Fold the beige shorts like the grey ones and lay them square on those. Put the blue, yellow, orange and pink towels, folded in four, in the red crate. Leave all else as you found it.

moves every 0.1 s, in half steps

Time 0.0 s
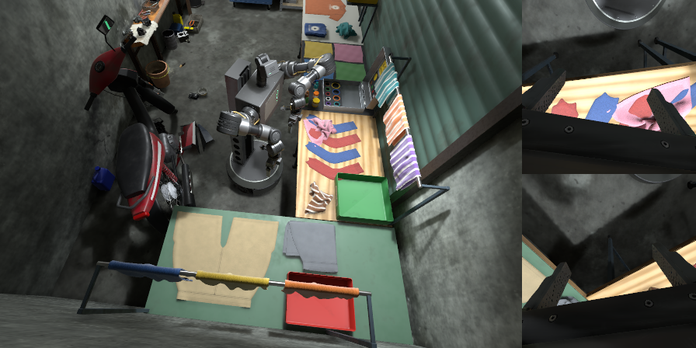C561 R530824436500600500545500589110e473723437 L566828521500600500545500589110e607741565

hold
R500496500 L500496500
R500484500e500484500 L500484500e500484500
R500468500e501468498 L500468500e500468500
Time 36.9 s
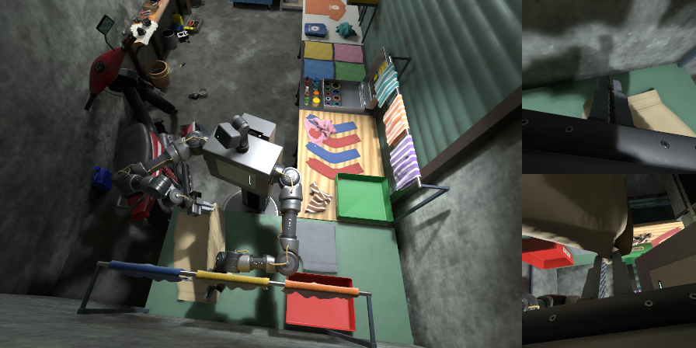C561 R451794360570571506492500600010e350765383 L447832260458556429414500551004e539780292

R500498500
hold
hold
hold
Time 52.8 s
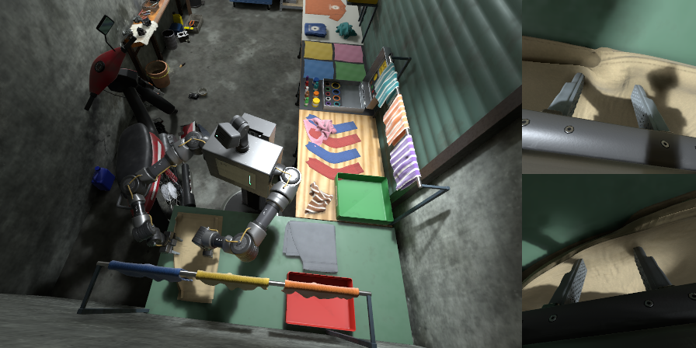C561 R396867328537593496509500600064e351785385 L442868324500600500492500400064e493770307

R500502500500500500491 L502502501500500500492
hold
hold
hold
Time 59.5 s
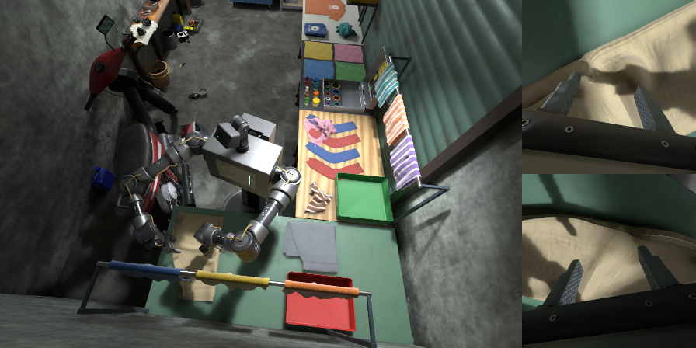C561 R394859328527596503449512585074e353774379 L443860323496600498434496425073e495759306

R494500501491464506496 L507498498499536502500
R494500501491464506500 L508500499499536502500e507482498
R494500501492464507500 L508500499499538502495
R496500499492464507500 L508498499498538503500
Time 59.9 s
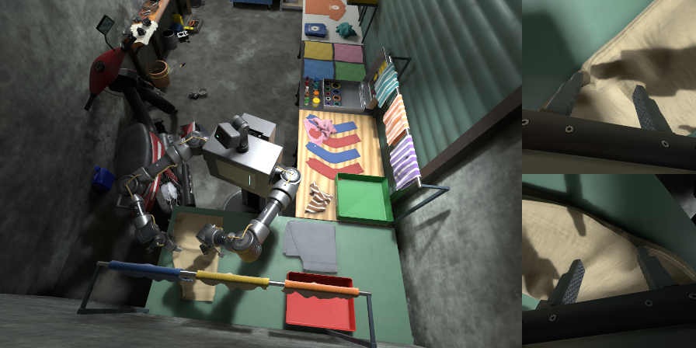C561 R393859328521598503426514566070e354772378 L445859323494600499415494448068e496756305

R494500498492464507495 L508498499498538503500
R496500499491464506500 L508500499499536502500
R493498500491464506500e501482498 L510500497499536502496
R492500501491464506500 L510500497499536502500
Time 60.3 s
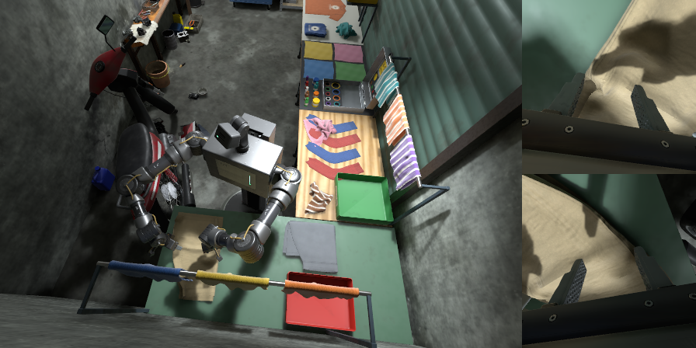C561 R392859328516599502411514544065e355769377 L447859323492600499404492472064e498754304

R493500500492464507496 L511500498498538503500
R494500498492464507500 L511500498498538503500
R494498498491464506500 L512500497499536502497
R493500500492468504500 L511500498499532502500
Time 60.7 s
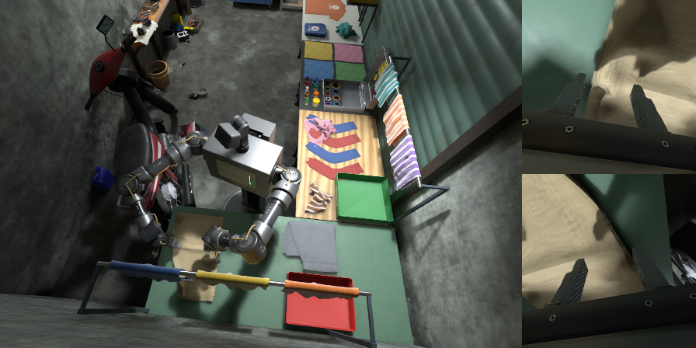C561 R390859328512599500402511518061e355767377 L449859322490600501400490499061e501753303

R494500501495476504500 L508498499499526502500
R497500500498486503500 L504498501499516502500
R500500500499494502500 L503500500500506500500
hold
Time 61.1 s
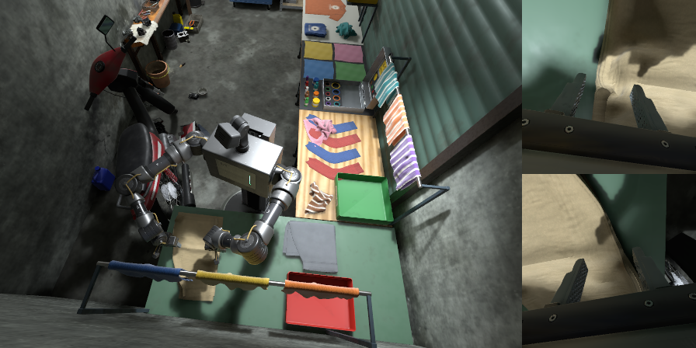C561 R390859328510599499401510509061e355766377 L450859322490599501401490509061e502752302

hold
R500504500 L500502500
R500520500 L500520500
R500536500 L500538500e493528500
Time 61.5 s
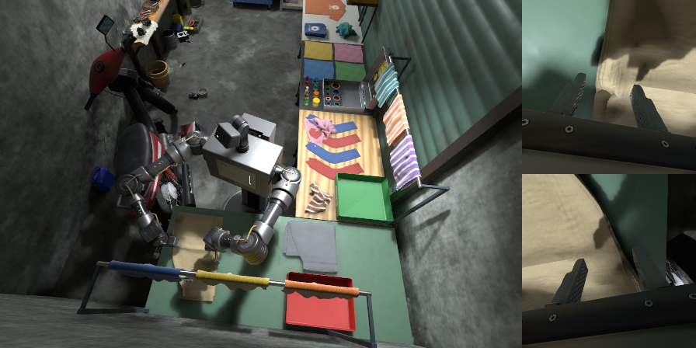C561 R390861328510599499401510509061e355767377 L450861322490599501401490508061e502753302

R500540500 L502540501e492526501
R500532500 L500532500
R500522500 L500522500
R502516501 L500516500e502522497
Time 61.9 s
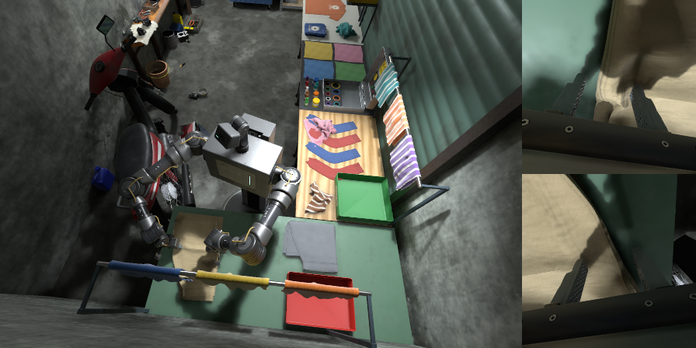C561 R390868328510599499401510509061e356772376 L450868322490599501401490508061e500758303

R500510500 L500508500e510526493
R500506500 L500506500e509522494
L500504500
hold
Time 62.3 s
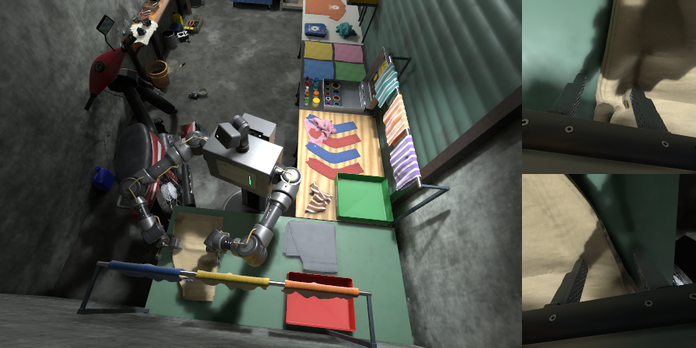C561 R390869328510600499401510509061e356773376 L450869322490599501401490508061e502762302

hold
R503502500498500499494 L497504500502500501494
R506504499500500497488 L494504501500500503489
R508504499 L489502502
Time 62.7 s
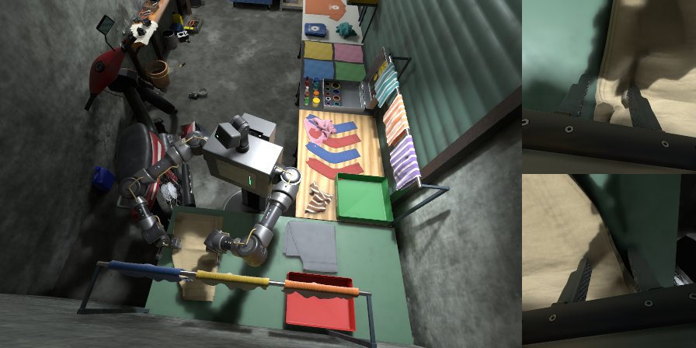C561 R390869328510599499401510510050e356773376 L450869322490599501401490508051e502762302

R508502499501500496494 L490502500499500504493
R510502500499498494500 L492502501501500506500
R508502499499500494494 L493502500501500506495
R510502500499500494500 L490502500501500506500
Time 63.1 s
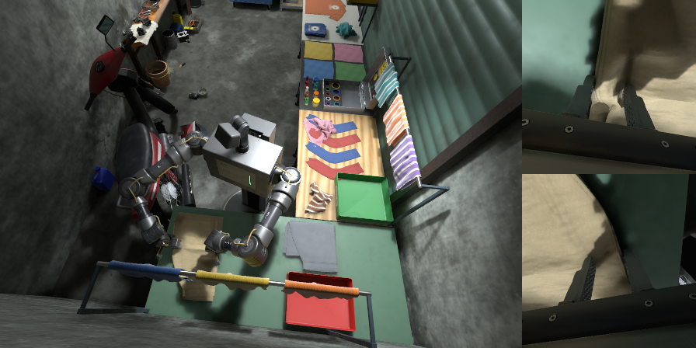C561 R391869328512599498401512509038e356773376 L448869322487599501401487508039e502763301

R508502499500500493494 L493502500501500506494
R508502499500500493500 L490504500501500508500
R507502498499500492494 L493502500501500508494
R508504499500500490500 L490504500502500511500
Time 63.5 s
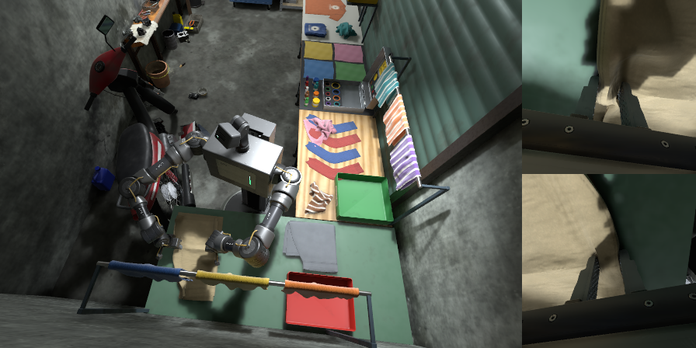C561 R393869327517599498402517509028e355774377 L447869322483599502402483508028e504764301

R506504499498500489493 L492504501502500511494
R508504499498500486500 L490504500501500516500
R507504498497500483494 L490504500501500516493
R510504497498500479500 L488506499502500521500
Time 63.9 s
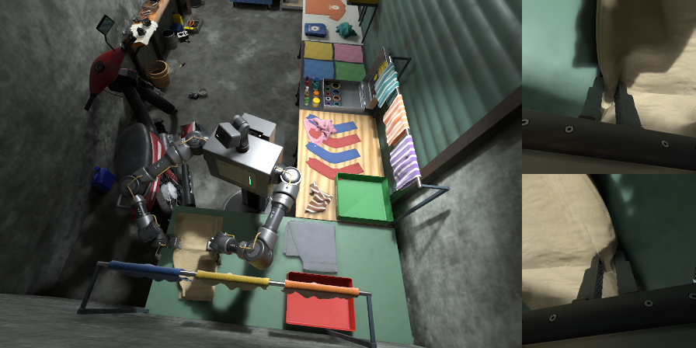C561 R394868327527596497404527509017e353775380 L446869323473596502404473508017e508765299

R508504499498500476493 L491504499502500524494
R508506499499500482500 L491506499503500520500
R503506500500500490500
R504506498501500496496 L493508500499500504495
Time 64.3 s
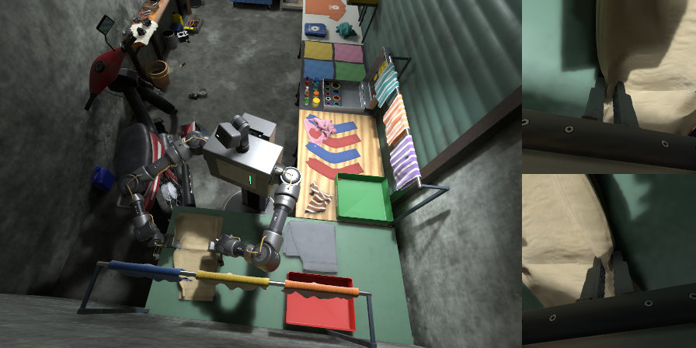C561 R395868327536593496407536509012e351777383 L445868323464593503407464507013e516768296

R504508498500500497496
R501506498
R501506498500500500495 L496506499502500501500
R501506498501500498495
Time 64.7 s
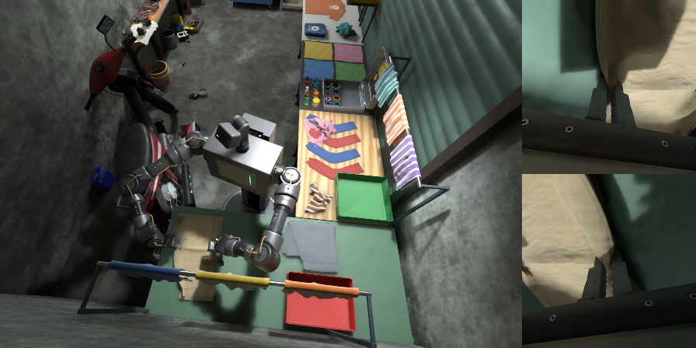C561 R395868327536593497407537509009e351778383 L445869323463593503407463508008e516769296

R501506498501500498495
hold
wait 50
R501496498 L496496499
R501484498 L498486499
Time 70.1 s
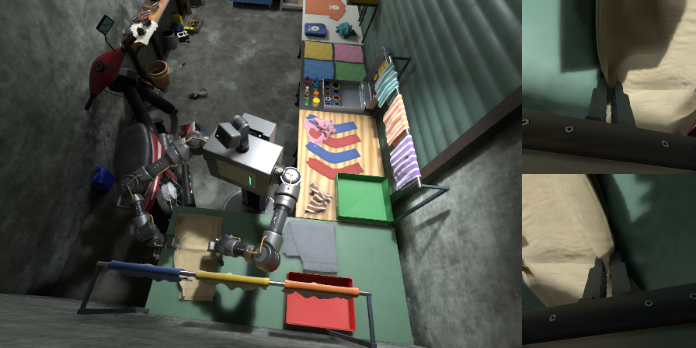C561 R395868327537593497408537509008e351778383 L445868323463593503407463508007e516769296

R498468499 L498470499
R500456500 L500456500
R502450501e494464505 L502450501e504454498
R500450500 L502450501
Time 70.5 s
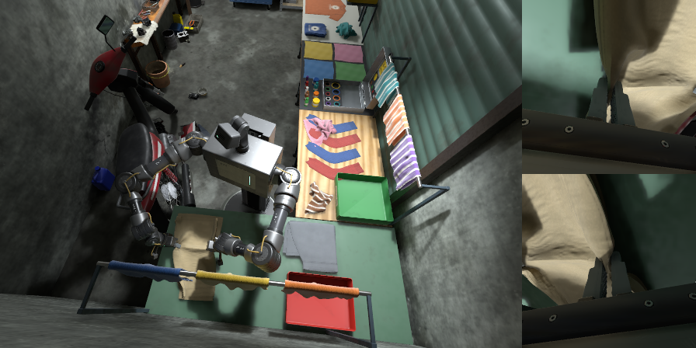C561 R395861327537593497408537509008e350773383 L445861323463593503408462508007e517762295

R498450499 L500450500
R500454500500500500500 L500454500
R499460502 L500462500
R500472500 L502472501
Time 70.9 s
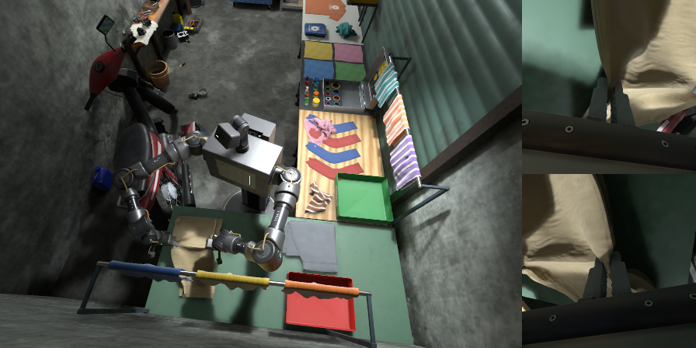C561 R395851327537593496408537509008e349767385 L445851323463593503408462508007e518755296

R500486500 L501484498
R500494500 L500494500
R500498500 L500500500
hold
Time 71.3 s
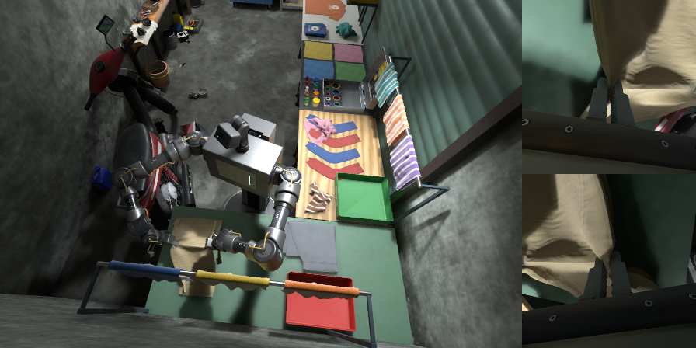C561 R395849327537593497408537509008e349766385 L445849322463593503408463507007e518753296

hold
R500486500 L500484500
R500468500 L500468500
R500446500 L498446499500500497500
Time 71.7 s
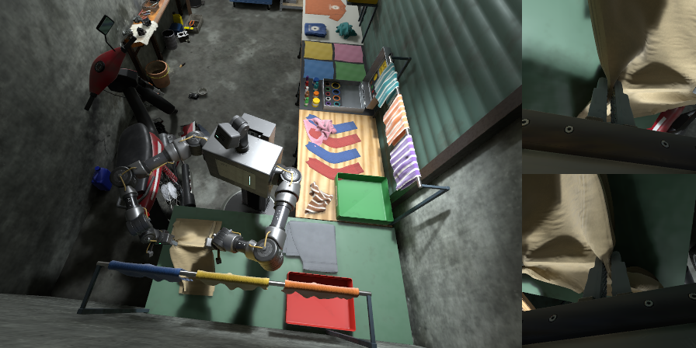C561 R395845327537593497408537508008e349764385 L444845322463593503408463508007e519751296

R500432500 L500434500e502442511
R498426499 L497426500500500497500e502436514
R498426499 L500428500500500497500e507438515
R498428499 L501428498
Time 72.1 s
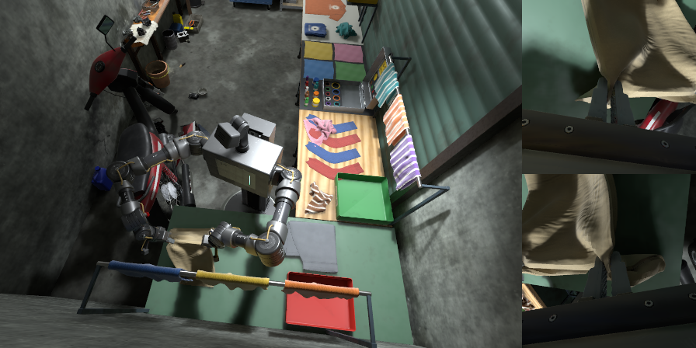C561 R395830327537593496408537508008e348756386 L444831322465594503407465508007e519739298

R500430500 L501428498500500497500
R503428500 L502428497500500497500
R505426496e509442504 L504426495500500497500
R511422495e515432503 L511424495501500496500
